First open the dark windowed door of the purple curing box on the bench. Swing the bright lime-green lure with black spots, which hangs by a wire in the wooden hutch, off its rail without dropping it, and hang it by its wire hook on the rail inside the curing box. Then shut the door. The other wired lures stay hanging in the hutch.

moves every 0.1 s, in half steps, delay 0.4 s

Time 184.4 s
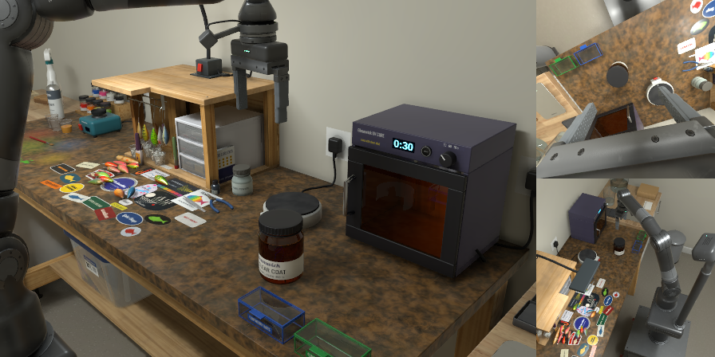C522 R498561481501600500439500579110e398515471

hold
R502502502500494500500
R504504501500484498494
R509508502501472496500
R513510501503460493489
R515514503502450491500
R517514505502446491496
R517516505502444491500
R517516505502444491495
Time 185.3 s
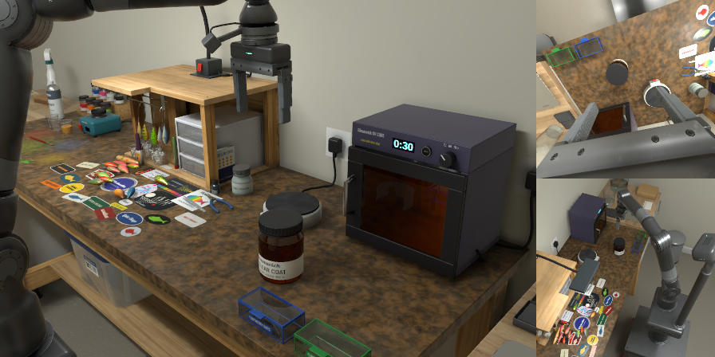C522 R499562482502600501431501572104e398514471

R517516505502444489500
R518516507502442489495
R517514505502442491500
R517514505500444492495
R517516505500444488500
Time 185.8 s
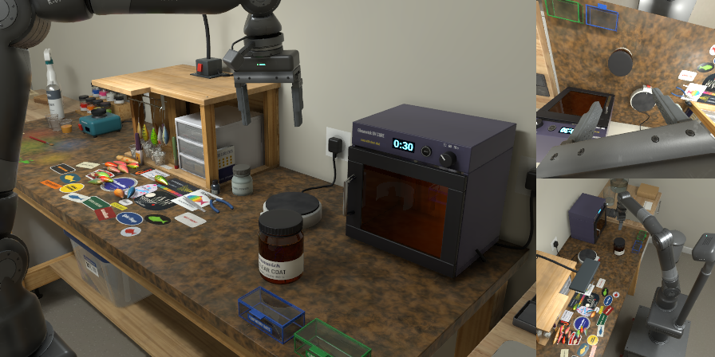C522 R503566483508600505405506532090e399514468

R515516505497444486496
R517514505497444486500
R518516507497444486495
R517516505497444484500
R517514505497446484495
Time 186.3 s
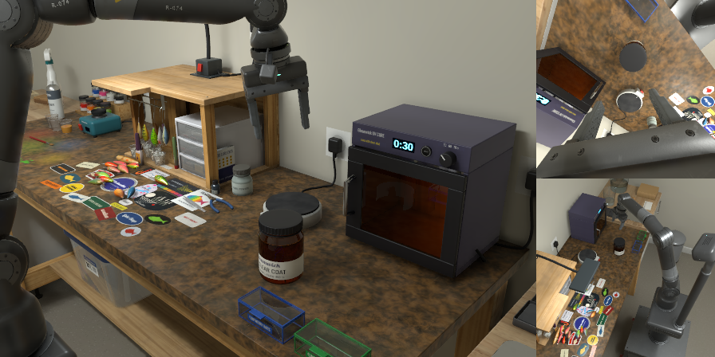C522 R508571484513598512404516476076e400514466

R517514505497446484500
R517516505495444485496
R515516505495444485500
R517514505494446483495
R517514505494446483500
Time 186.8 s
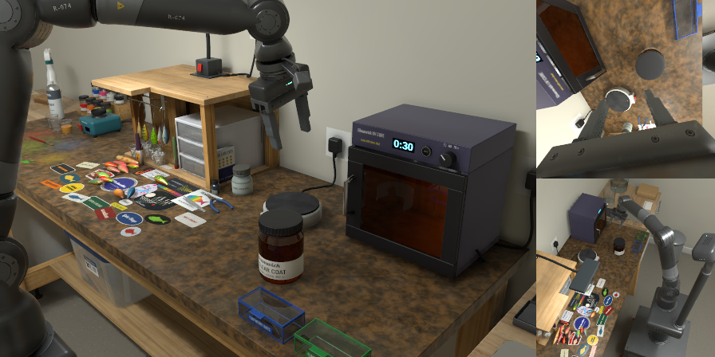C522 R513575486519597516431525433066e401514464

R518514507492446481495
R517516505492446481500
R517514505492446479496
R517516503489448478500
R517514505489448478495
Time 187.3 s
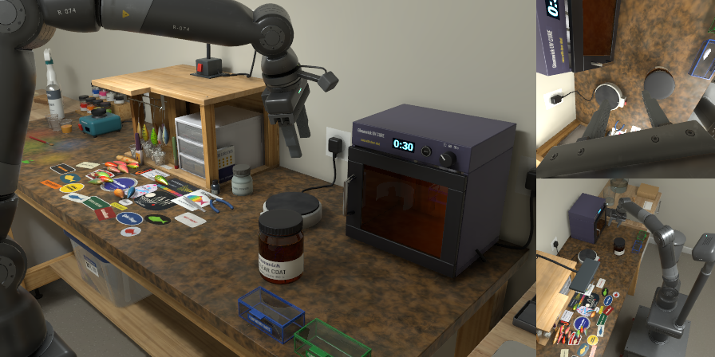C522 R516579487523595521471528408057e403514462

R517514505489448478500
R517516505490448480495
R518516507490448480500
R520518510489448478500
R531526520492454481500
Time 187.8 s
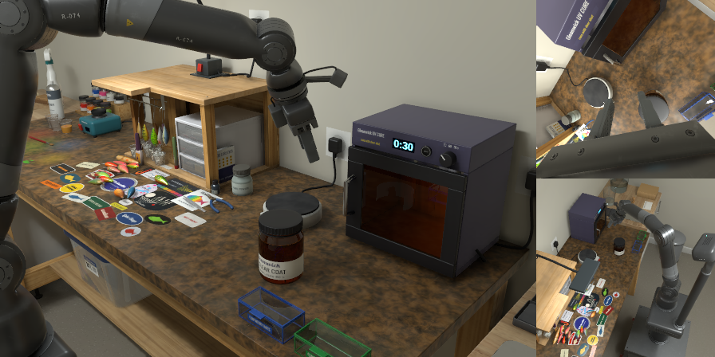C522 R521583488529592526522520404043e405514461

R542538536493466487500
R545540540496480491500e545524531
R534530534499490494497
R520514518500498498497
R508506509500500500497
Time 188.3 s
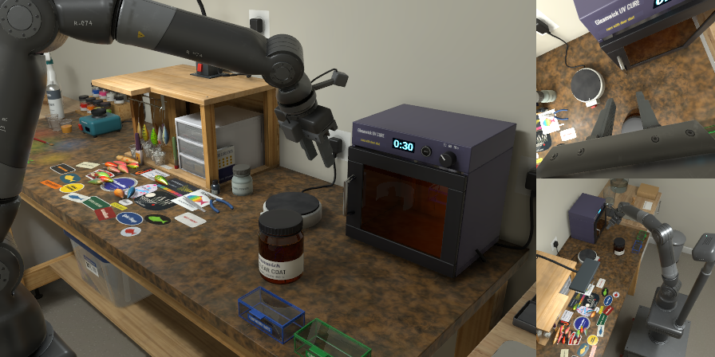C522 R528589492532589532567503425038e410515460

R500500502500500500497
hold
hold
hold
R507516507
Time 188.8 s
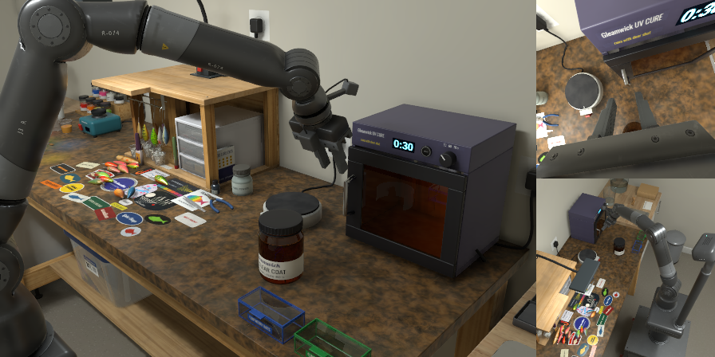C522 R534595498533588533571500430035e418520466

R515534511500500500497
R522552516
R524556517
R526560519
R524558519
R520548516
R515534511500502500497
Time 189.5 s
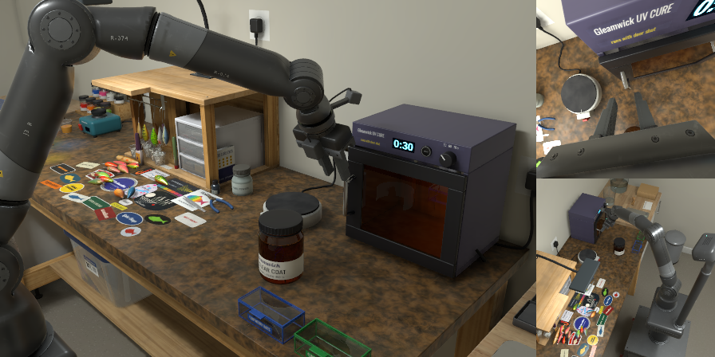C522 R536599500533588533572500430032e421522468

R507516505500502500497
hold
R500500500502500500497
R500500500500500500468
hold
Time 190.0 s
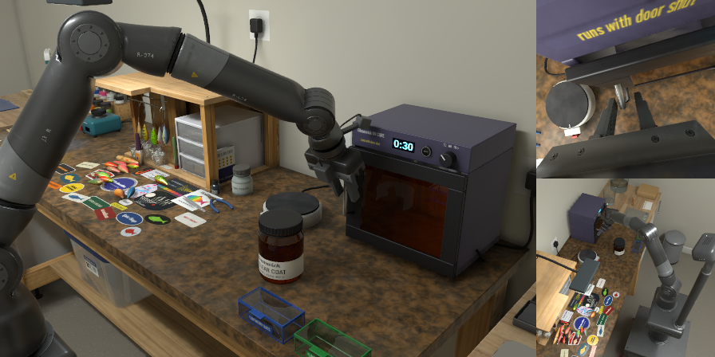C522 R542614504533588533571500430032e429528472

hold
hold
R500498500502500500500
hold
R494498489502496500500
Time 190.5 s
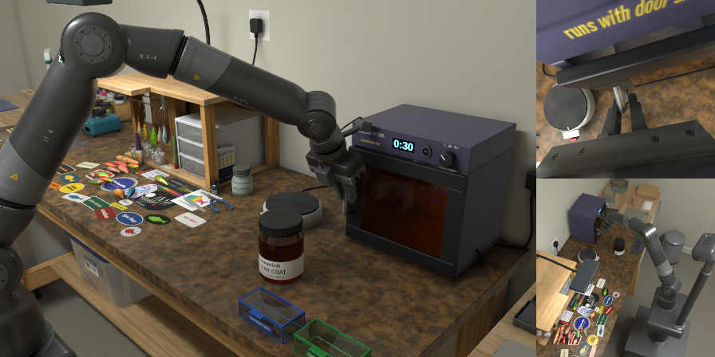C522 R543615505533589533571500430012e430528472

R480498473502488500500
R467498448502480502500
R458498423500474502500
R456498405500468502500
R460500394500466502500
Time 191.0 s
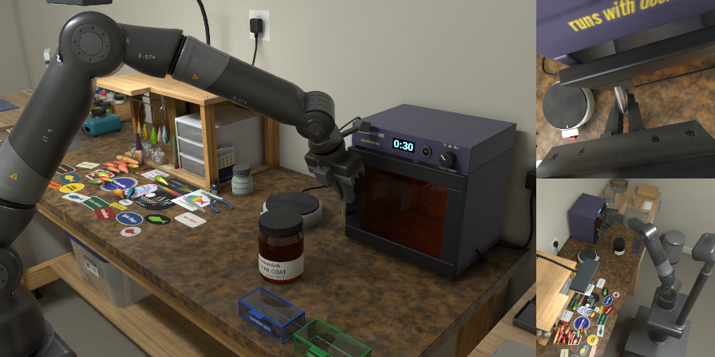C522 R542615504533588533572499430010e429528472

R471500390500466502500e505494454
R481498388500466502500
R493498387500464502500
R503500385498464502500
R515500387498466502500
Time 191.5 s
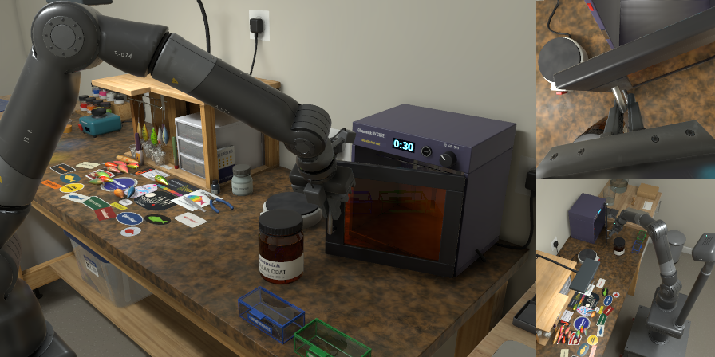C522 R531615482523588541588499453010e426522458

R526500388498466502500
R537500390500464502500
R546500397500464502500
R554500405498466500500
R558500416498468500500
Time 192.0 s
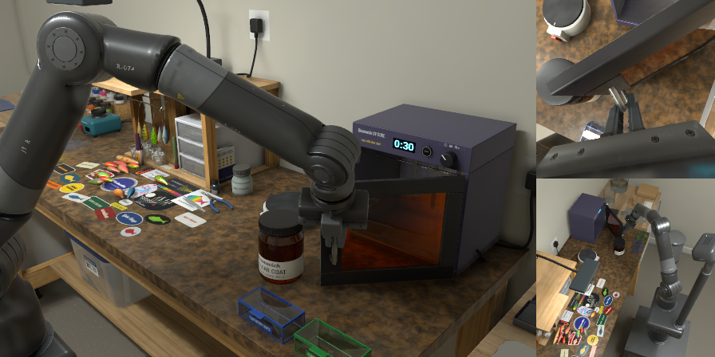C522 R530615456510588546598499480010e433525447

R554500434500474502500
R543500452500482502500
R527500474498488500520
hold
R504500499
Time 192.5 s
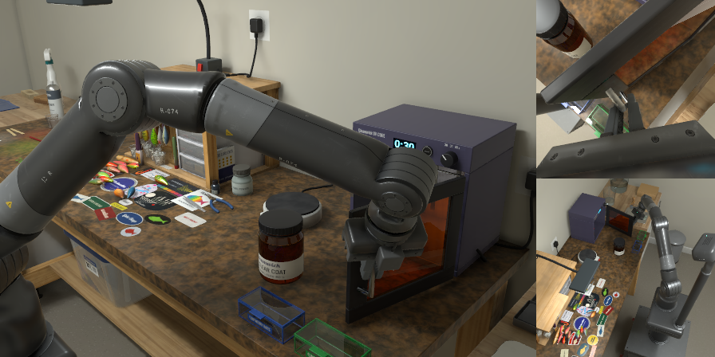C522 R543615429494588547599500514010e451541434

hold
hold
hold
hold
hold
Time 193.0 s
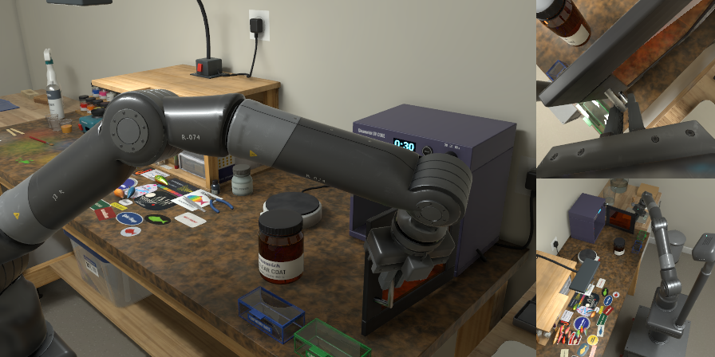C522 R548615424490588546598500522015e459550428

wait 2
R503484485500508500500
R506466468500516500500
R491446455502524500500
R469434457502528500500e458452496
R437426464500528500500
R417430483500526500500
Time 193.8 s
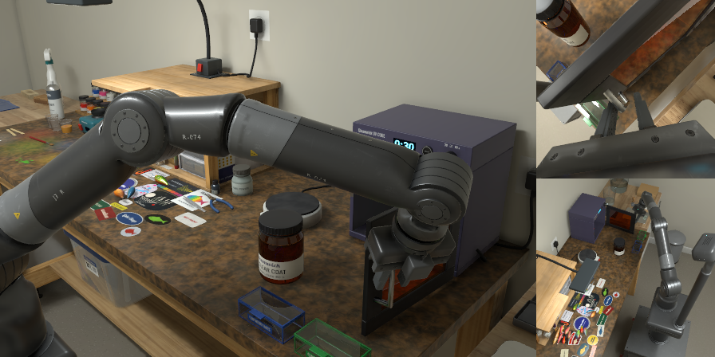C522 R548615424490589545598500521030e459551428

R409442515498528500500
R415458554498530500500
R435476589498528502500
R450492604500528502500
R460502614500526502500
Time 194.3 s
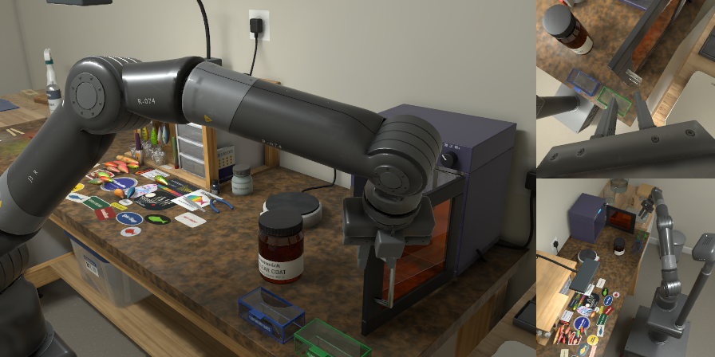C522 R537598414502588547600500496030e445536428

R460502614498526500500
R463502616498526502500
R462500614498526502500
R462502614498526500500
R460502614498526500500
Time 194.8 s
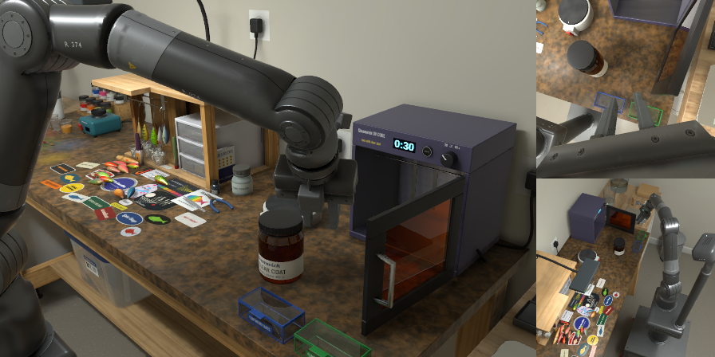C522 R521592435514588545596500470030e420518440

R460502614500526500500
R462502614500526500500
R462502612500526502500
R462502612498526502500
R462502612498528500500
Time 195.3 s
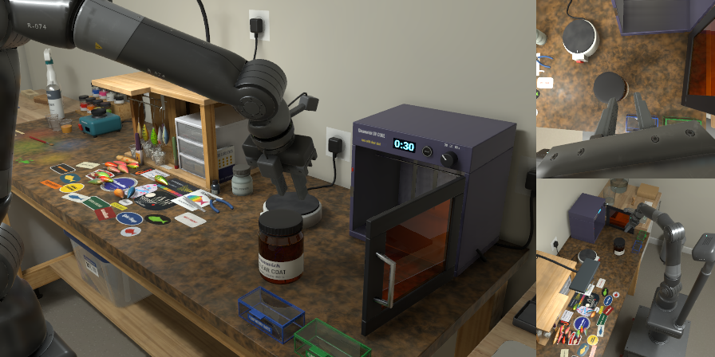C522 R512593462522589539587500451030e401511447

R460502614500528500500
R458502613500526500500
R458502611500524502500
R451502608500522502500
R444502605500520500500
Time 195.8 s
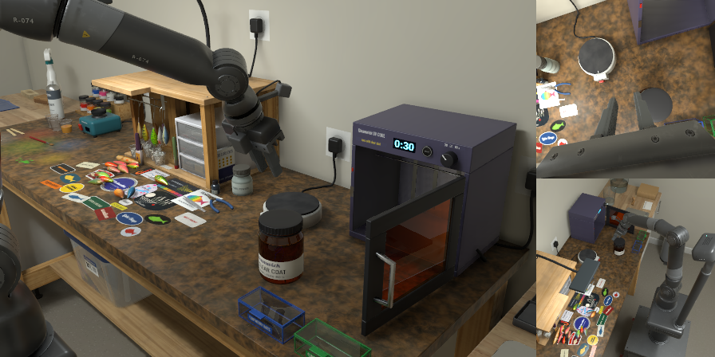C522 R502594492530590532573500431030e391510449

R436500603500514500500
R430500598500510500500
R423500592
R414502589
R411502584504498497500
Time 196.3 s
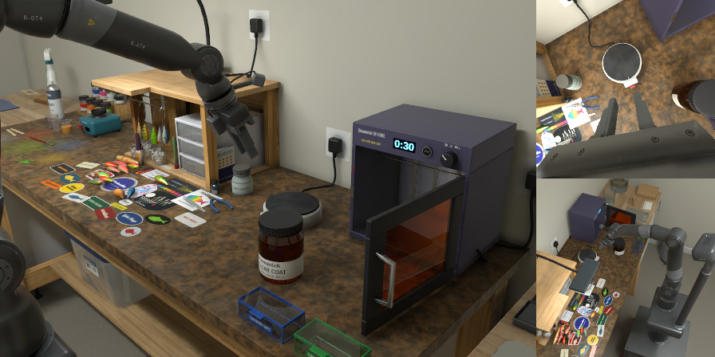C522 R488594524537590524555500416030e389510453

R409502582507496493500
R408502578511492485500
R406504577515490483500
R403504573518488478500
R400504570521484473500
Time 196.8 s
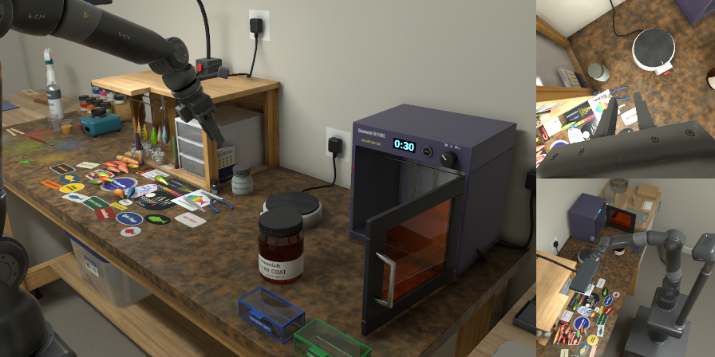C522 R469595546538590522551500414030e387510458

R398504568523482471500
R399504566523482471500
R408504560521484473500
R421502551519486476500
R441500541517490482500
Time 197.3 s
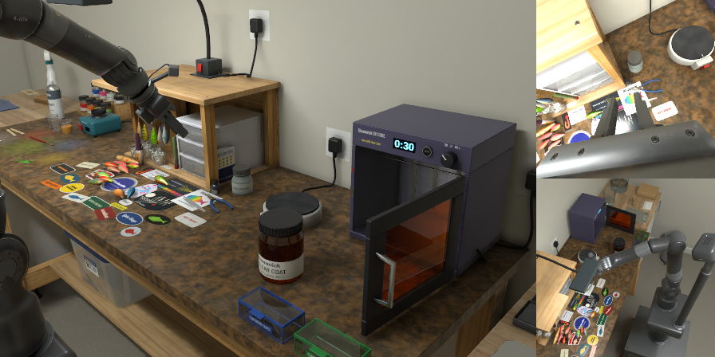C522 R444596566549579536558501419030e382510458

R461500528512492487500
R480500514
R493500504
hold
hold
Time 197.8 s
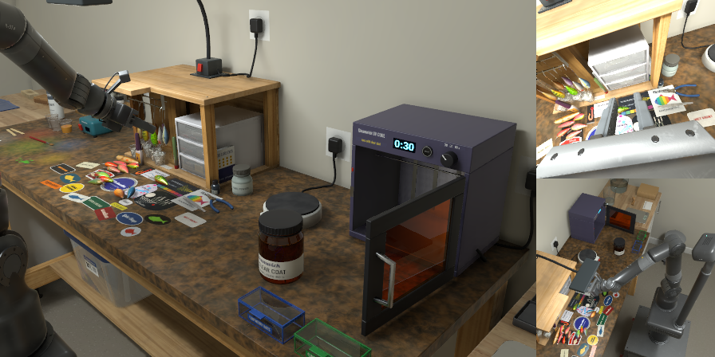C522 R419597582559556558570500429030e379510463

R502500500
hold
R502500500
R502500500
R502500500
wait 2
R488506513504500497500
R475512528507500494500
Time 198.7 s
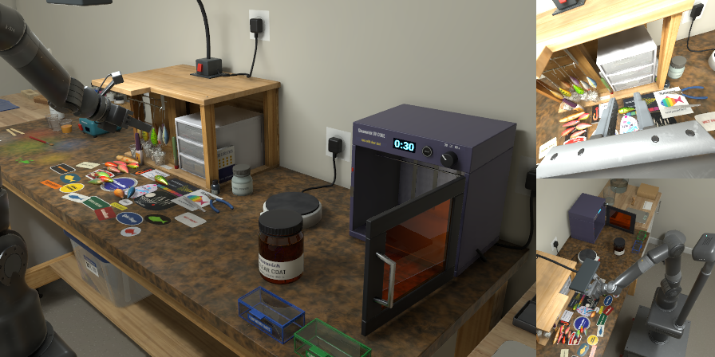C522 R417597584559553560571500430030e379511464

R461518547509500492500
R453522559508500490500
R447528568508500490500
R446530574508500490500e485532587
R447530578509500492500
R449530580
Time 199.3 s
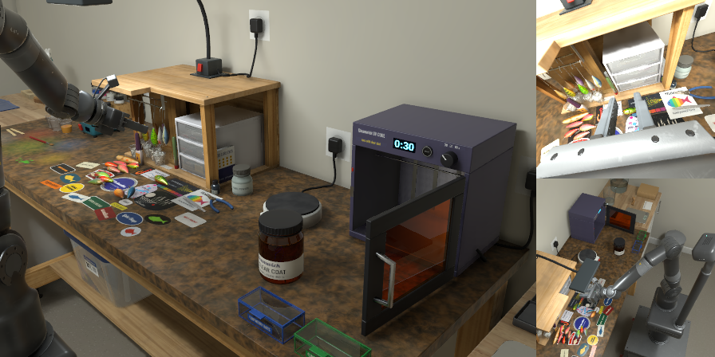C522 R413598588561550562571500430030e379512470

R458528574504500497500
R465526567
R474520550
R485512534
R493504518
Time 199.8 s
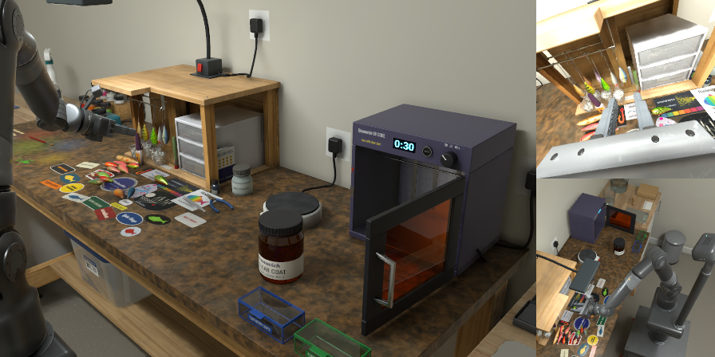C522 R398607609564541565571500429030e376521493

R497502507
hold
hold
hold
hold
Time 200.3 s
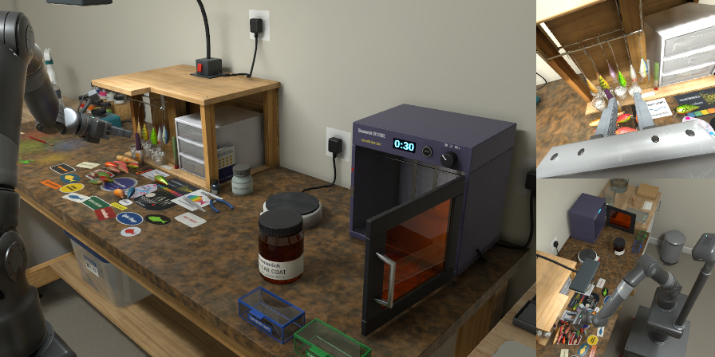C522 R392612621565540565571500429030e374528504

R500498500
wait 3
R511506514500500500497
R525516530
R538526545
R544528554
R544528554
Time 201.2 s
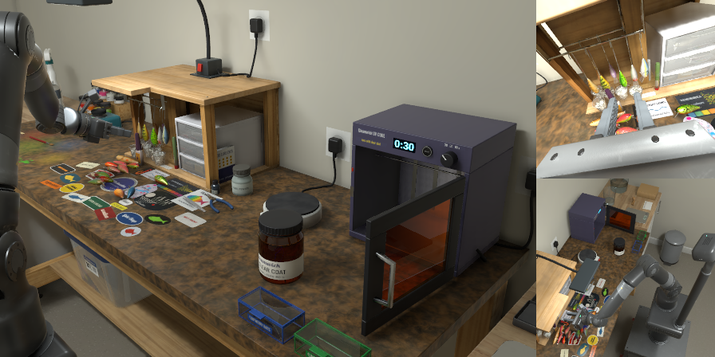C522 R392611621565540565571500430030e374528504

R540524547
R537522541
R536520537
R529518531
R523512524
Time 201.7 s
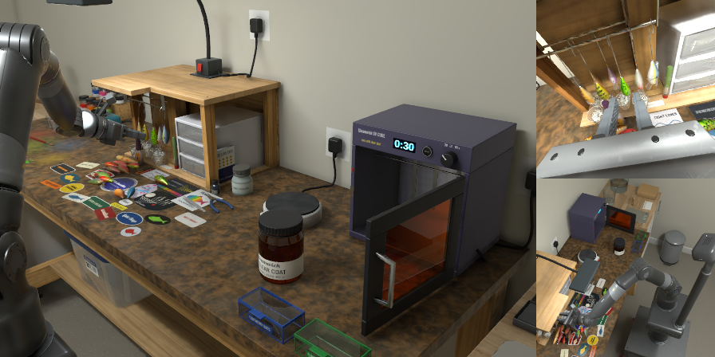C522 R400617631565540565571500430027e378535513

R513508514
R507502505
hold
R500500500500500500492
hold
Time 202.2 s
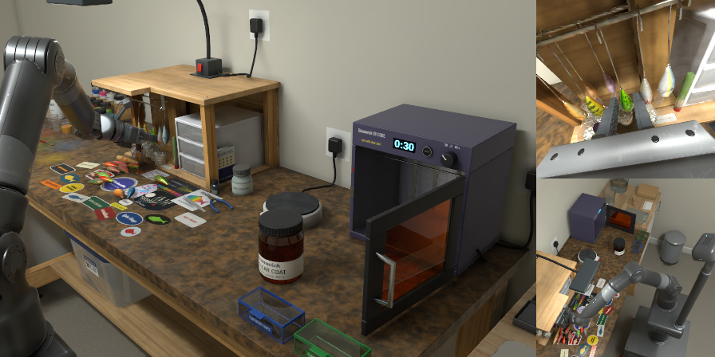C522 R410623641565540565571500430027e381542520

hold
hold
R500498498500500500492
hold
hold
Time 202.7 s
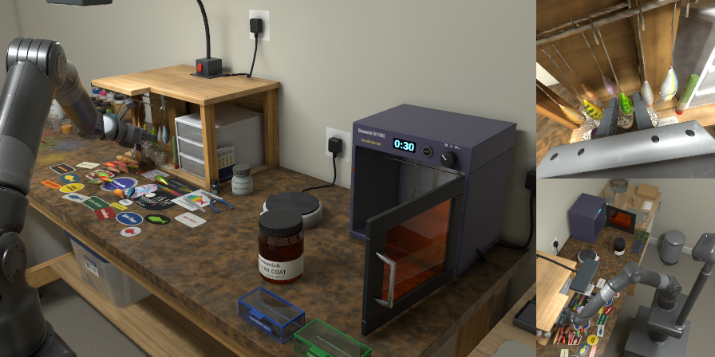C522 R410623642565539565571500430024e381543521

R498494498498500502500
R495486495495500505492
R494478493491500508500
R495478495490500510500
R498484500492500510500
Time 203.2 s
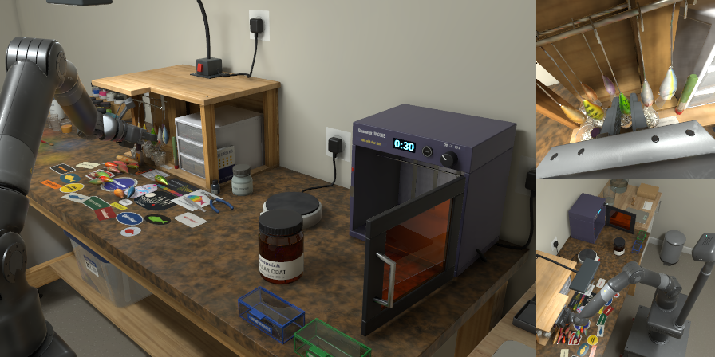C522 R410623642565540565571500430017e381543521

R503492504493500507500
R505502505493498506500
R505508505493498507500
R500514498490500510500
R490518490485500515500
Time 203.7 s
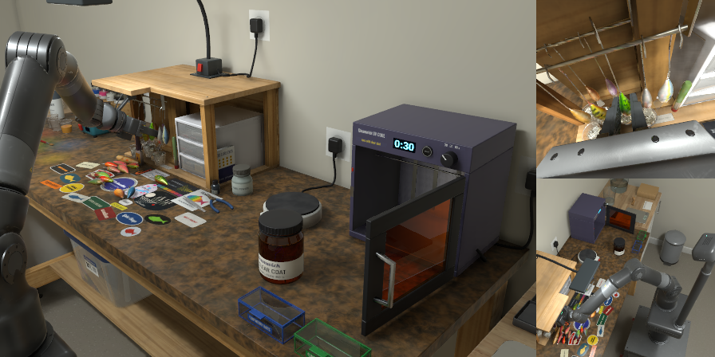C522 R409619641562548562571500430017e383540518

R482520483483500518500
R481518479483500518500
R474514475481500518500
R469510470479500519500
R464504467483500516500
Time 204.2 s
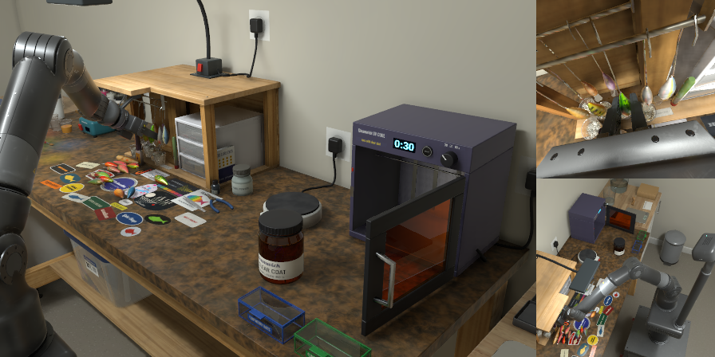C522 R409622640556560557571500430017e386540518

R466498466488500513500
R464496465491500508500
R463496461495500505500
R451494451496500503500
R443488442496500503500
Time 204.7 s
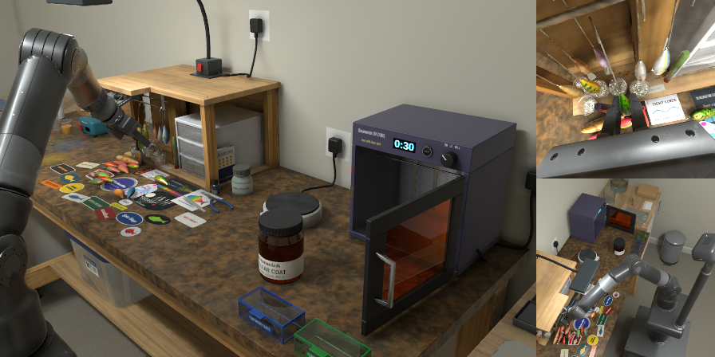C522 R401625633546576546571500430017e391539515

R436482438e482466461
R438476435
R438462435
R440450439
R451446451
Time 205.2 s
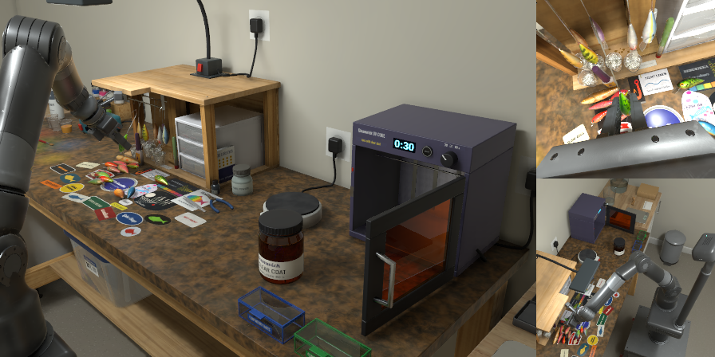C522 R389623620542579543572500430017e387532508

R466450464
R482470481
hold
hold
R500498500
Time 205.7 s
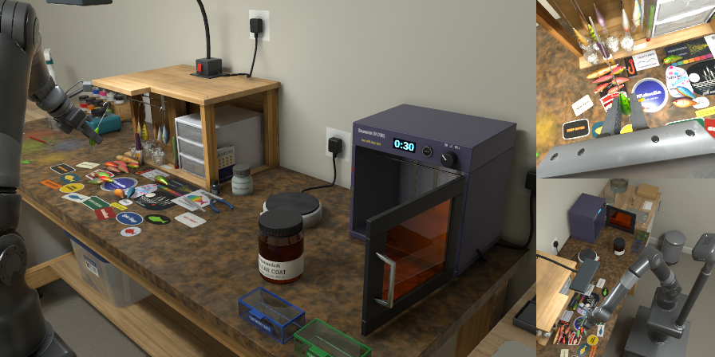C522 R374611605542580543572500430017e382522495

R504498497
R518494486
R535490472498502502500
R555486452497502505500
R571484436495500505500
R583480426495500503500
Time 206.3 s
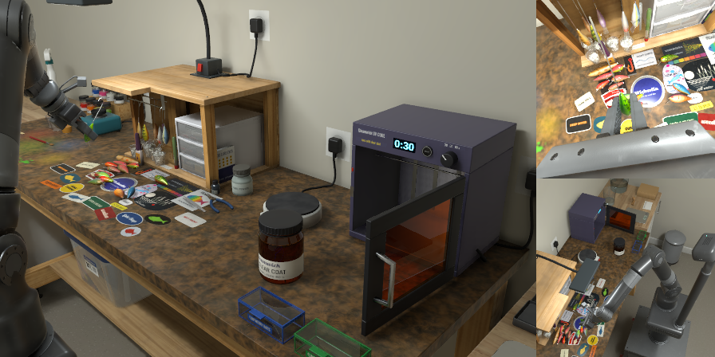C522 R373609604542580543572500430017e381521492

R590478422495500503500
R592476422495500505500
R594476421495500505500
R595474425495502505500
R598472429493502506500
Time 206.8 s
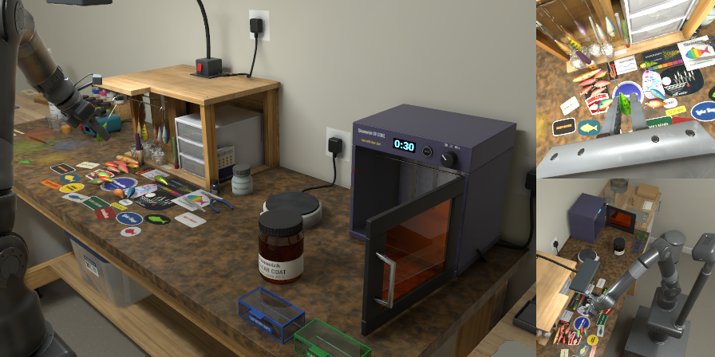C522 R388605591540582541571500430017e383514477

R601468436493500506500
R603466444493500506500
R604462452491500508500
R608460457491500508500
R610458461491498508500
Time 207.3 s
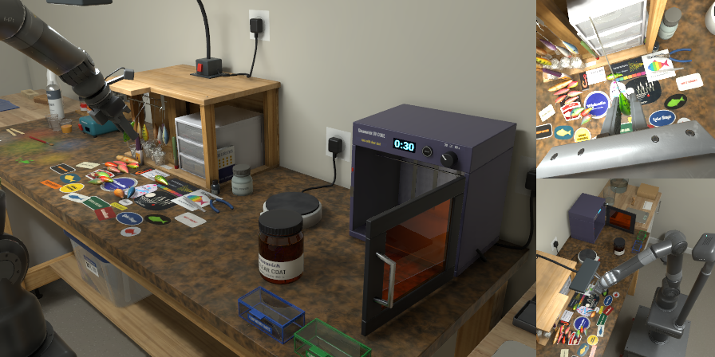C522 R413599571536585537571500430017e380509457

R608462461491494508500
R607466453493490506500
R603472444495484503500
R599480435496478503500
R596488429496474503500
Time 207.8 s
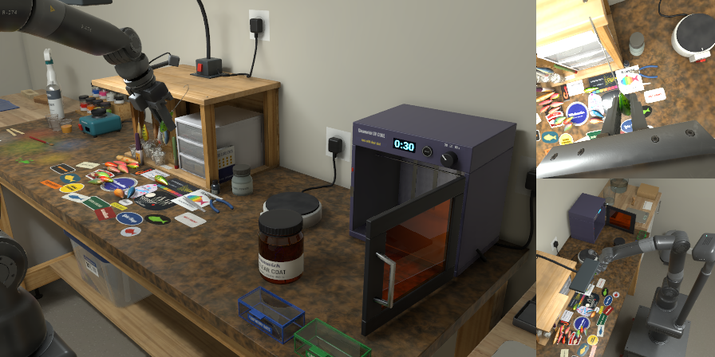C522 R441589558530590531571500430017e381509453

R592494420498470500500
R587500417502470498500
R584504413505476495500
R584510413507482494500
R584514413511490492500
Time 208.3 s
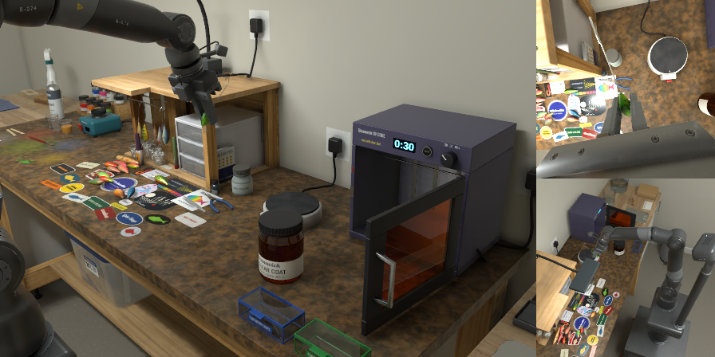C522 R466583545522593531580500440017e387509453

R587518415512498489500
R587520415516508487500
R586524413520514486500
R584526413521518485500
R584526413521520485500
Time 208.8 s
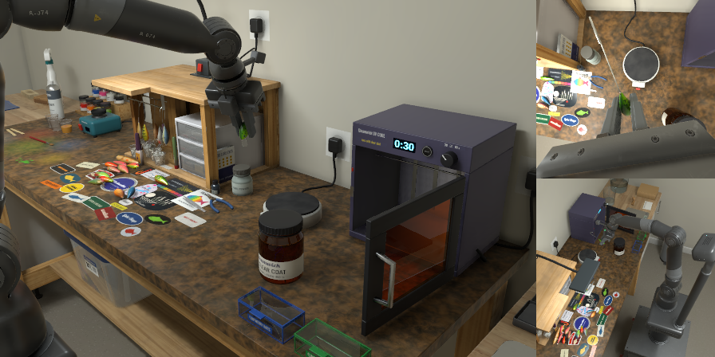C522 R491584521518590539591499459017e393510452

R584524413521520485500
R586526411521520485500e550512475
R586526413521518485500
R584524413522518487500
R576520421520516488500
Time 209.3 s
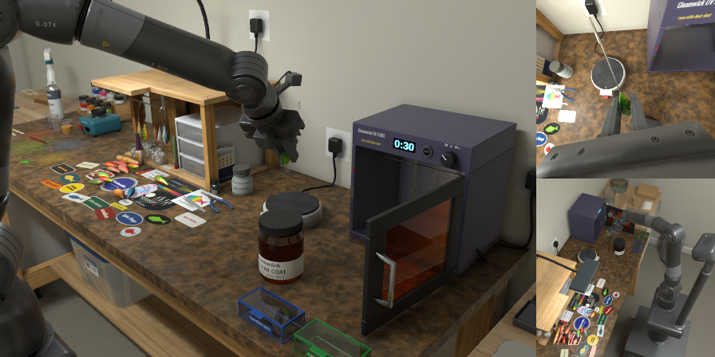C522 R511590501532581550586497450017e400511449

R567518429516516489500
R551514449512512491500
R533510464509508494500
R517504482
hold
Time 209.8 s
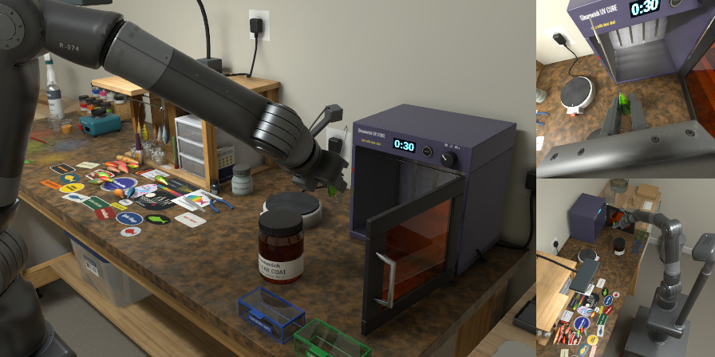C522 R535597476551564558576499435017e414516442

hold
hold
hold
hold
R498498502
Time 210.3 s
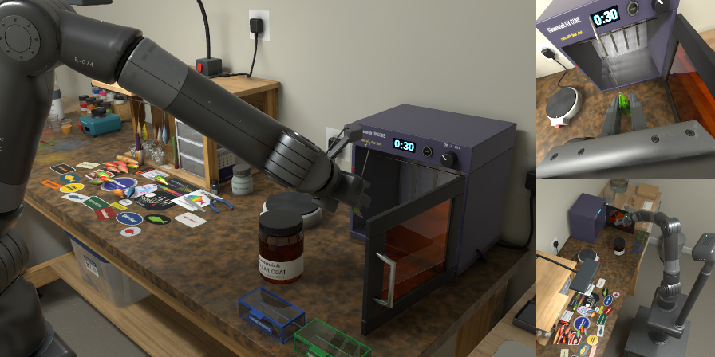C522 R543599468557557558571500430017e421518439

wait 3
R507518505
R515540511
R524564517
R531576522498500500500
R538586527
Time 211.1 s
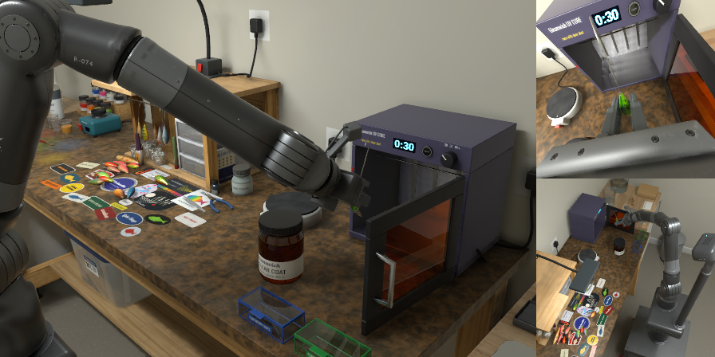C522 R543599468557557558571500430017e420518439

R544584534
R552574542
R560560553498500502500
R566542562
R569524569
